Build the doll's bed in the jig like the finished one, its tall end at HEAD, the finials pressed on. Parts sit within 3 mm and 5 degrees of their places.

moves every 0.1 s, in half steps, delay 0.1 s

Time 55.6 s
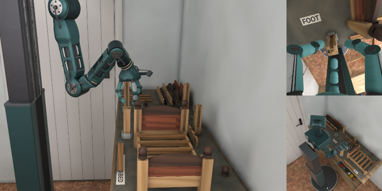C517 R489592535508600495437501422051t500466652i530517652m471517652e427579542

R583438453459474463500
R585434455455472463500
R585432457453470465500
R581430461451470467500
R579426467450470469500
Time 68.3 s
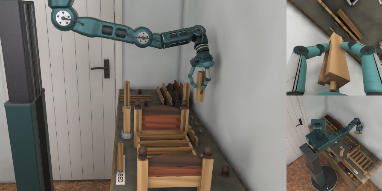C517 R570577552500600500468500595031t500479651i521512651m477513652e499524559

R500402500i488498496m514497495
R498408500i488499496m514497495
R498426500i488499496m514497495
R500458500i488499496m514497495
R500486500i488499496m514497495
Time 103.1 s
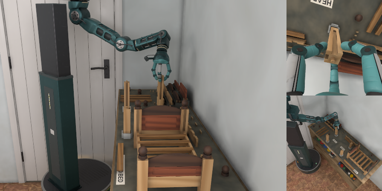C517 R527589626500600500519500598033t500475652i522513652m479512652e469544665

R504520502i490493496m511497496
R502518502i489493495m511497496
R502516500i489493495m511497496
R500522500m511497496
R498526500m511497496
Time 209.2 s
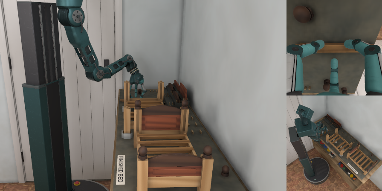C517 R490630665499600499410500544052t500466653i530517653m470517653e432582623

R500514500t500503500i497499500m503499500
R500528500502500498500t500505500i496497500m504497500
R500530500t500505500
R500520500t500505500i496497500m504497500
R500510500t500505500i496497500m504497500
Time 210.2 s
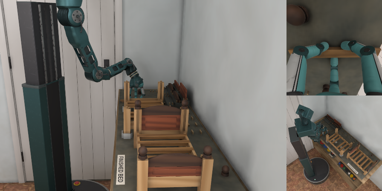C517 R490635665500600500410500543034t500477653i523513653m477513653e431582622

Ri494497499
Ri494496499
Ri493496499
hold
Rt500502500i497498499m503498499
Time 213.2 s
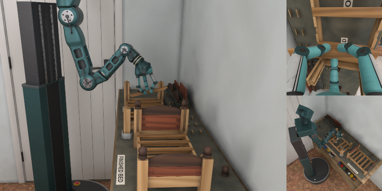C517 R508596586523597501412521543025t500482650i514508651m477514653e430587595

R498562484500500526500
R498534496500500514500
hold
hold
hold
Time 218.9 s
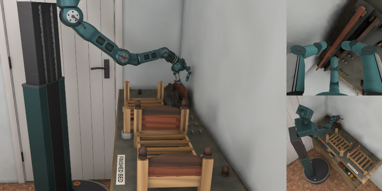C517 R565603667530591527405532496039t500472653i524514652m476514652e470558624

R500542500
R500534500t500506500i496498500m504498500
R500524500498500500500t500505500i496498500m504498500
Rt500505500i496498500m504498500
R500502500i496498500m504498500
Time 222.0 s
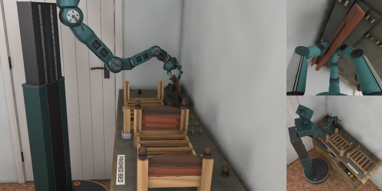C517 R552600665531592526405532498007t500478653i506503651m494504649e460568622

R493392440504554510500
R491398426506566510500
R491406416506574512500
R493416406506584514500
R492430402506588514500
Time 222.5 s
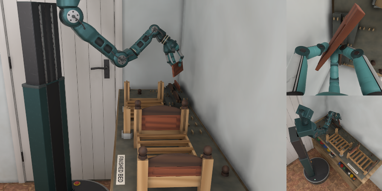C517 R550570648533593514416523549007t500478653i506503651m494504649e468559625

R493454410506580512500
R493476426504566510500
R495490456502540506500
hold
R500498498
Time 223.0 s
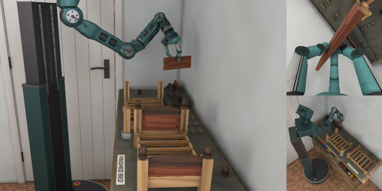C517 R548560627529596499460513591007t500478653i506503651m494504649e477548624

hold
hold
hold
B500500497
B500500490
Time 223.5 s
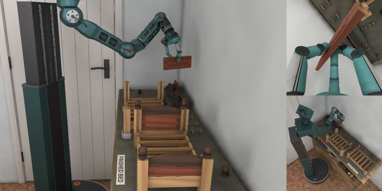C517 R548560627528596498461513591007t500478653i506503651m494504649e477548624

B500500479
R500498498500502500500 B500500467
B500500457
B500500448
R498498496 B500500440
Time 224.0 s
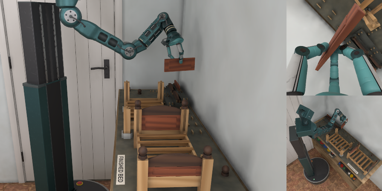C517 R550560609528596495472513595007t500478653i506503651m494504649e479548616

R498498496 B500500433
B500500427
B500500424
B500500422
B500500422
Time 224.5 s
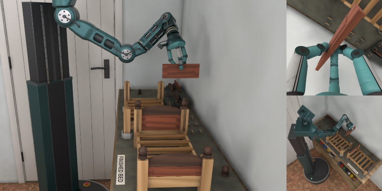C517 R546560566525596488498513599007t500478653i506503651m494504649e480548593

B500500422
B500500425
B500500429
B500500435
B500500443
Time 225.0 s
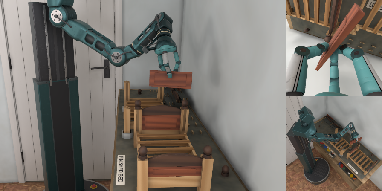C517 R531560527522596482523513596007t500478653i506503651m494504649e473548568

B500500451
B500500460
B500500471
R502500504 B500500482
hold
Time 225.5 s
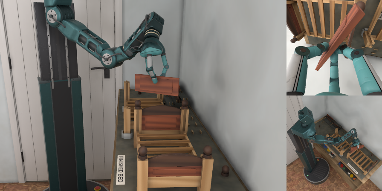C517 R516559504518596479540513591007t500478653i506503651m494504649e466548554

B494500505
B483500517
B470499529
R496492514 B460499539
R496490516 B451498547
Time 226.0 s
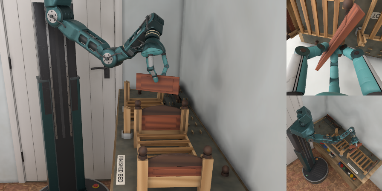C517 R517561517519596480535512593007t500478653i506503651m494504649e464548563

R496492510 B443497554
R498496504500498500500 B438497559
B436496560
B435496561
B437496558
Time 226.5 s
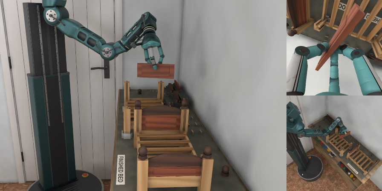C517 R516560576523596484514513598007t500478653i506503651m494504649e455548606

B442497553
B449497547
B457498540
B468499529
R504502492 B479499518
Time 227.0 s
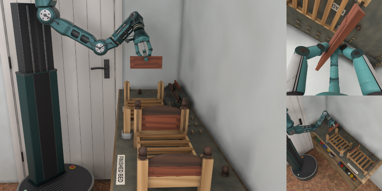C517 R504559622526596488497513599007t500478653i506503651m494504649e438548644

R504502490 B491499509
hold
hold
hold
hold
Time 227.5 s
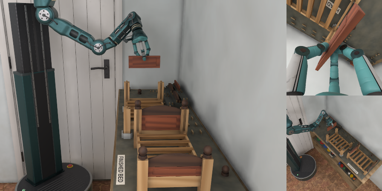C517 R502560628526596489494513599007t500478653i506503651m494504649e434548650

hold
hold
hold
hold
R502514492
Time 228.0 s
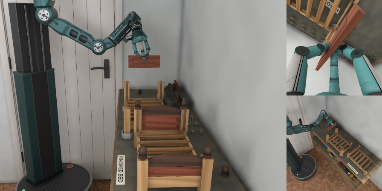C517 R502559629526596489493513599007t500478653i506503651m494504649e434548651

R500530488500502500500
R500546486500504500500
R502554486
R502552490500502500500
R500544494
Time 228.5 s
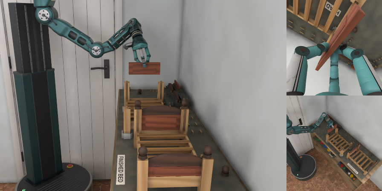C517 R502569626525596489495513599007t500478653i506503651m494504649e432552649

R500524496
hold
hold
hold
hold
hold
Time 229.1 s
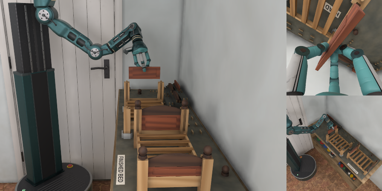C517 R502575625525596489495513599007t500478653i506503651m494504649e430555648

R498496502
hold
hold
hold
R500512502502500504500
R498522502504500508500
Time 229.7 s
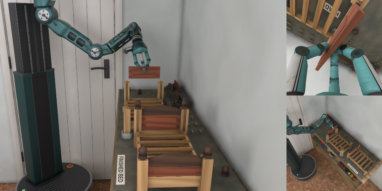C517 R502575626525596489495512599007t500478653i506503651m494504649e430555649

R498522500504500506500
R500516500
R500510502
R502508502
R502508500
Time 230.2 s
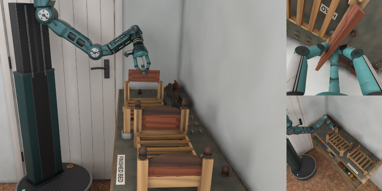C517 R502580626522597491495510599007t500478653i506503651m494504649e430555648

R502508500500500498500
R498508500500500494500
R496510500500500492500
R496506500
hold
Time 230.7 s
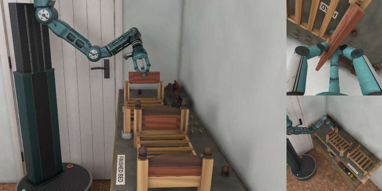C517 R502582626525596491495510599007t500478653i506503651m494504649e428557648

hold
hold
hold
R500516498
R498532498
R498546500502500500500
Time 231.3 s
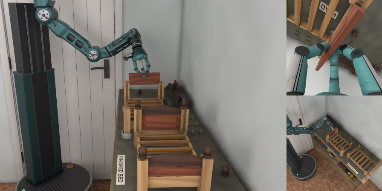C517 R502585626525596491495510599007t500478653i506503651m494504649e427558648

R500552500
R500556500
R500554500
R500548500
R500540500502500500500
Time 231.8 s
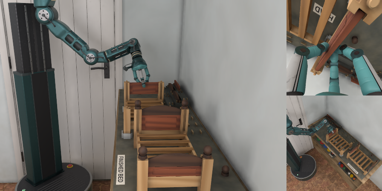C517 R502599626525596492495509599007t500478653i506503651m494504649e423562648

R500528500
R500520500
R500510500
hold
R498502502
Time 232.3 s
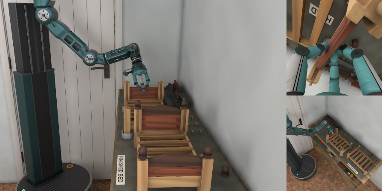C517 R502605626525596493495508600007t500478653i506503651m494504649e422564647

hold
hold
R496506500498502496500
R494512502494504492500
R492514504494504490500
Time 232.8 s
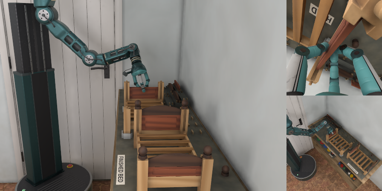C517 R502605626528596492496510599007t500478653i506503651m494504649e421565648

R492516502496502492500
R494516500
R494516500
R494516500500500502500
Ri484490489
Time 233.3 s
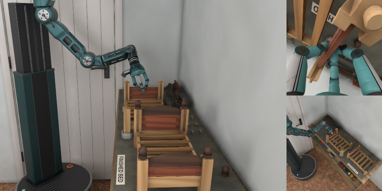C517 R502606627533594488498513599007t500478653i505503651m494503648e418568649

R496514500500502502500
R494512500500502498500
R492510500500502494500
R490510500500502492500
R490512500500502494500
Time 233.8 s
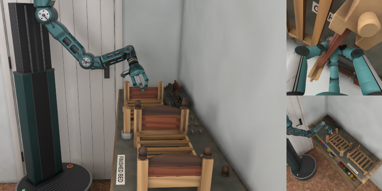C517 R501606627537592487500514599007t500478653i505503651m494503648e416569649

R490512500500502498500
hold
R492512500
hold
Rt500515493i488492492m509495494
R496508500500502502500t500505498i496497498m503498498
R498500500500500500500t500499500i501500500m499500500
R500486502500500500500t500499500i501501500
R500466502i500500499
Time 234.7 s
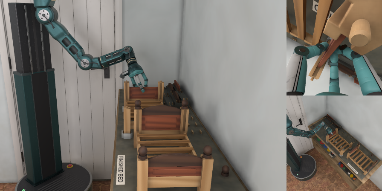C517 R501606627540591487501514599009t500476654i506504651m493504649e414571649

R502440502i500500499m500500499
R500428500t500497499i502501499m497502500
R500432500t500495499i511506500m490506502
R500448500t500498499i512507501m489506503
R500470500t500501500i511506502m491505503
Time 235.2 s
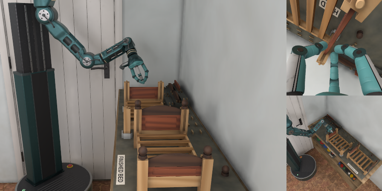C517 R501591627540591487501514599017t500473653i510506651m489506649e417568650

Rt500503500m494503502
hold
Rt500502500
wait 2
R502500498
hold
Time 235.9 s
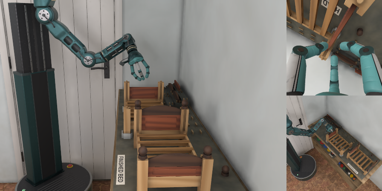C517 R501588627540591487501514599031t500476653i520512652m480512652e419567650

hold
hold
B501500503
B505500511
B509500523
R502502500 B514500538
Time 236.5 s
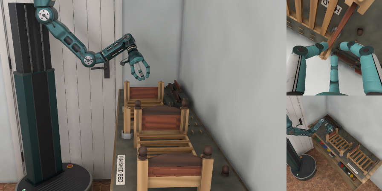C517 R502587627540591487501514599031t500476653i521512652m480512652e420567650

R504504502 B518501551
B522501563
B525502573
R502500502 B528503580
B530503586
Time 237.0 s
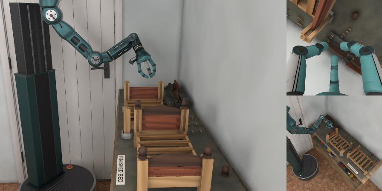C517 R513588648542591494485514598031t500476653i521512652m480512652e428567656

R500500502 B531504588
B532504590
B532504587
B531504582
B529504577
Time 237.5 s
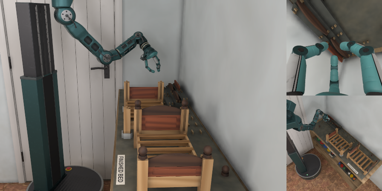C517 R523588690542591506456514589031t500476653i521512652m480512652e440567673

B526504570
B523503560
B520503548
R500498498 B516503537
B511502526
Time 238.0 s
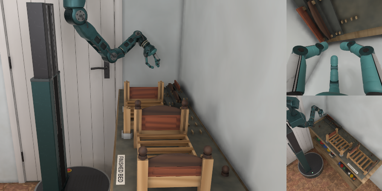C517 R522588726539591516436514576031t500476653i521512652m480512652e445567689

B506502513
R498498496 B503502504
R498498496 B503502500
B504502499
hold
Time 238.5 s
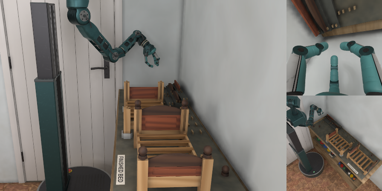C517 R521588733538591518432514572031t500476653i521512652m480512652e447567692

hold
hold
hold
hold
hold
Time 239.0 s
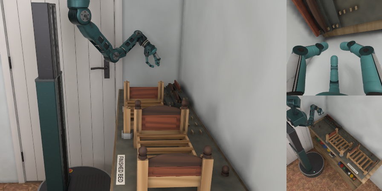C517 R523588732538591518432514572031t500476653i521512652m480512652e448567692

hold
R504502498500498500500 B500500500
R518508490502484498500
R536518479502468498500
R555532467504452498500
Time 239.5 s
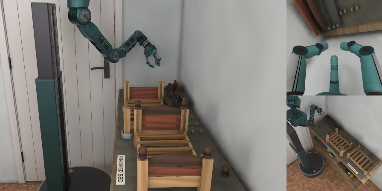C517 R524588732537590520429514569031t500476653i521512652m480512652e448568690

R571540461506440496500
R575548461506436494500
R571550463506438494500
R563554467506444496500
R556556471506452496500
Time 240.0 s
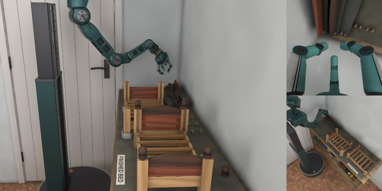C517 R539598724525589538406514529031t500476653i521512652m480512652e455570675

R540554477506468496500
R524550486504482496500
R508532496502492498500
R502510500
hold
